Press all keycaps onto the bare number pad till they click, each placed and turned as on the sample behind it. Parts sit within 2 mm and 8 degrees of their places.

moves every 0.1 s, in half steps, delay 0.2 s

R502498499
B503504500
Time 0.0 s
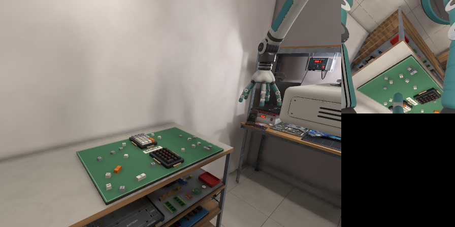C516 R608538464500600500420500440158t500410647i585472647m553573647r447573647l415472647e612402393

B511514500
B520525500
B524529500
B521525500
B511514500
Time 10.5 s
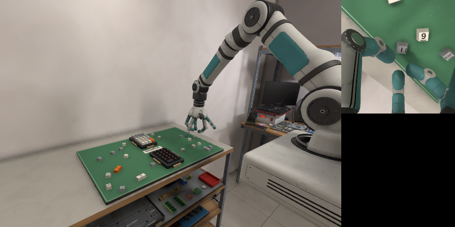C516 R535589478500600500439500579022t500481633i612463629m511515633r489515633l388463629e570459409

R496534498
R500524497
R502514499t500502500m499498500r501498500
R502506499t500505500m497496500r503496500
hold
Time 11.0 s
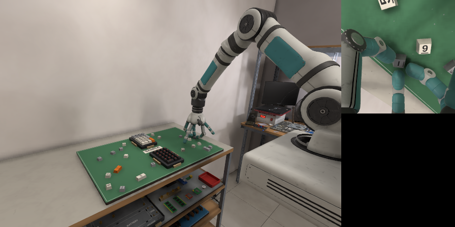C516 R534597477500600499439500579022t500481633i612463629m511515633r489515633l388463629e568464413

Rt500505500m497495500r503495500
Rt500501500m500499500r501498500
Rt500502498i499500501m499498498r501498498l501500501
R502498499i495502504l505502504
R502492499i494502505l506502505
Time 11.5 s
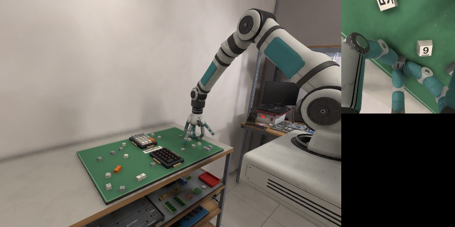C516 R534598477500600500439500579014t500485634i612463629m509512634r491512634l388463629e568464413

R500480497i494502505l506502505
R496464491502490499500i495502504l505501504
R488452484502476499500i495501504l505501504
R478456469500456500500
R468470454498438501500
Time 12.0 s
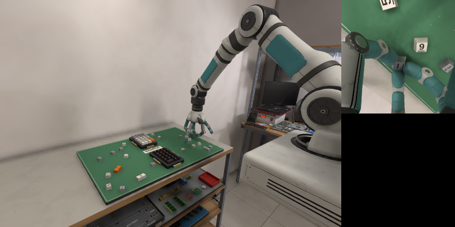C516 R533593476500600500435500576014t500485633i605466635m509512633r491512633l395466635e568462411

R459482446500424500500
R456488441500416500500
R452492439500414500500
R452494439500414500500
R454496439497412500500
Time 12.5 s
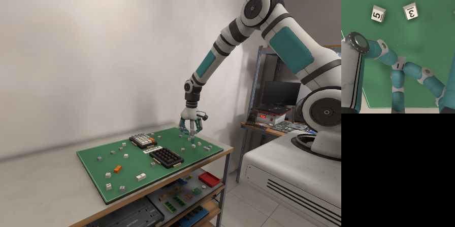C516 R524587464500600501404500528014t500485633i602466638m509512633r491512633l398466638e566455402

R454498439497412500500
R454500439498414501500
R454502439501414502500
R454502439501414502500
R457504440498414501500
